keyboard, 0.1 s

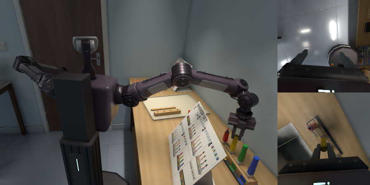R 514 557 707, 0 100 0, 90 0 -44, 21. L -574 703 1275, 0 100 0, 99 0 -17, 110. Base. Camera 706, 1 41 91, 100 -2 0

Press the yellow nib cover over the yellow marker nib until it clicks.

R> z13
